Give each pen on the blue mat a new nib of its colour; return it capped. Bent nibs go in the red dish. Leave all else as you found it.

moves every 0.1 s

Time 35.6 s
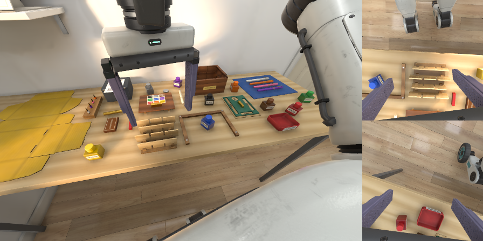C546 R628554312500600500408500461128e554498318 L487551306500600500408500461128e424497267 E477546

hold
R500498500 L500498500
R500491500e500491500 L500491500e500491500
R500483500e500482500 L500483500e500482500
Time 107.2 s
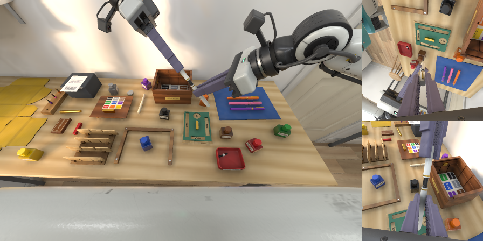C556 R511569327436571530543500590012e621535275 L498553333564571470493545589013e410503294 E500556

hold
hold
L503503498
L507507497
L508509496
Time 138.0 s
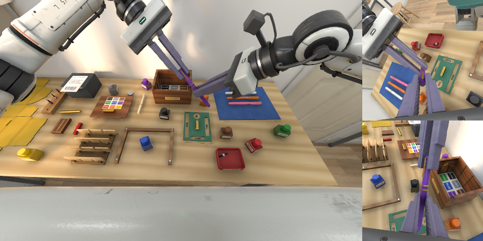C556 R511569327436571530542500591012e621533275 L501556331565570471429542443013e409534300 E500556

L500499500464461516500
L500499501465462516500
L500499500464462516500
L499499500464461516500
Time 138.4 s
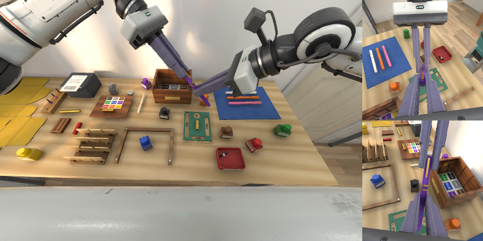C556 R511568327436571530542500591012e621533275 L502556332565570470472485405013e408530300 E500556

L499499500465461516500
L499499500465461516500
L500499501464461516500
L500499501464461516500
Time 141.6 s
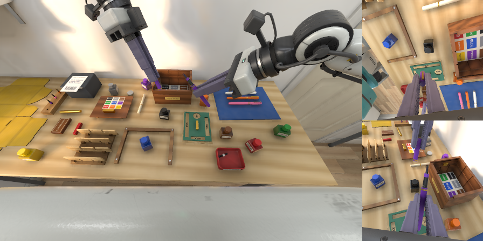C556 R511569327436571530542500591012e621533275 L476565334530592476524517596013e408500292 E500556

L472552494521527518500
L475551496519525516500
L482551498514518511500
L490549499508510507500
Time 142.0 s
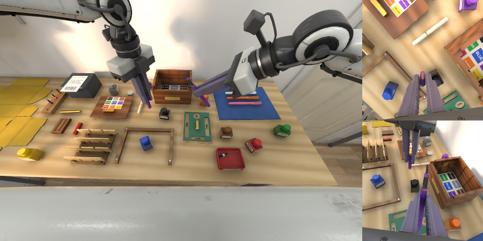C556 R511569327436571530542500591012e621533275 L466588332503600497555501584013e406500291 E500556

L496541499503505503500
L499530499
L500519500
L500511500
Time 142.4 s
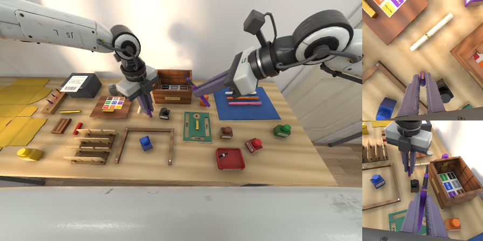C556 R511569327436571530542500591012e621533275 L464601332500600500559500581013e407505294 E500556

L500505500
hold
L500500500
hold
L500500500500500500513
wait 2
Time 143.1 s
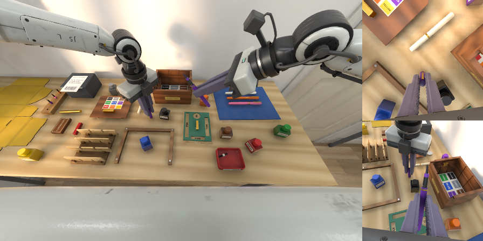C556 R511569327436571530542500591012e621533275 L464603332500600500558500581013e407505294 E500556

hold
hold
hold
L500498500
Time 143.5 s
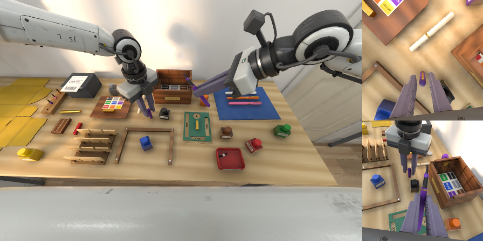C556 R511569327436571530542500591012e621533275 L464603332500600500558500581026e407505294 E500556

L500490500
L500480500
L500469500e499483492
L500461500
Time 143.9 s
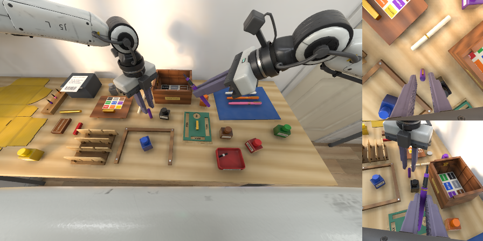C556 R511569327436571530542500591012e621533275 L464595332500600500558500581026e406501292 E500556

L502453501500500499500
L504448501500502497500
L513448502499508490500
L525452503498514482500
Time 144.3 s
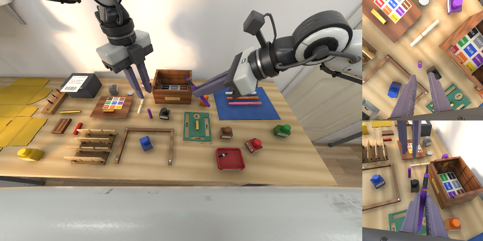C556 R511569327436571530542500591012e621534275 L467573332508600500563495578026e403495287 E500556

L532460504497519476500
L536467504496522473500
L538472505496523471500
L538475504497522471500
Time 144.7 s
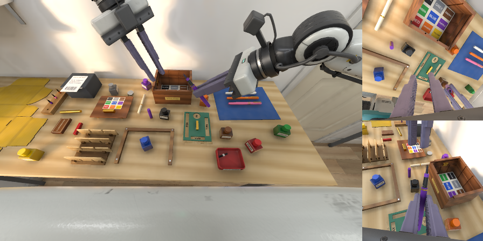C556 R511569327436571530543500591012e621534275 L482557334543589487577471556026e401503290 E500556

L539481501497520473500
L538489498498518476500
L531503494499511485500
L523515492
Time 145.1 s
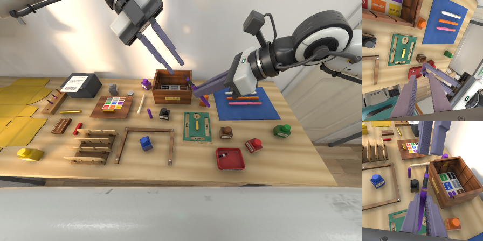C556 R511569327436571530542500591012e621533274 L498553333564571470576447538026e406514296 E500556

L518517491
L514515494
L507509497
hold
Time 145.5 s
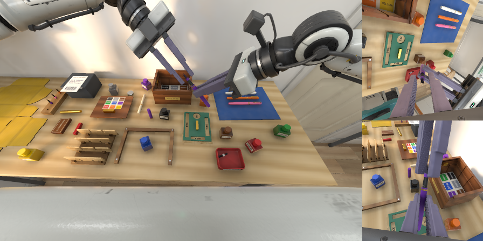C556 R511569327436571530542500591012e621534275 L504559330565570470576447538026e407517298 E500556

hold
hold
L500500500500500500474
hold
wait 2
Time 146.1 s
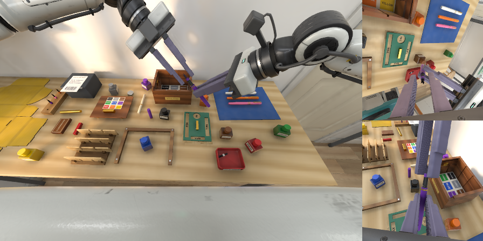C556 R511569327436571530542500591012e621534275 L504559330565570470575447538026e407517298 E500556

hold
hold
L499499501
L494494503
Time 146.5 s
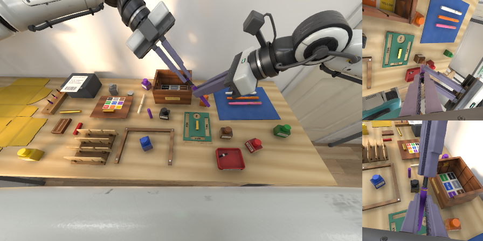C556 R511569327436571530542500591012e621534275 L504559330565570470575447538008e407517298 E500556

L488487506
L481480508e497489496
R502500500 L483479505501501501500
R508500500 L500492490505504505500
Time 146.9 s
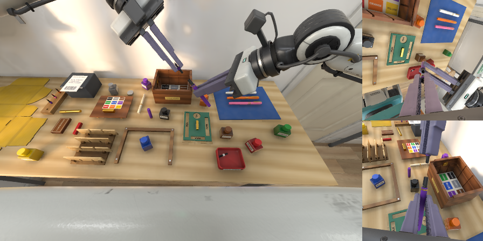C556 R512569327436571530542500591012e622533274 L497551333564571471576447537008e406513296 E500556

R517500500 L520508473509507508500
R530500499 L531518463512509509500
R539500500 L533521463512508509500
R544500500 L533521463511508509500
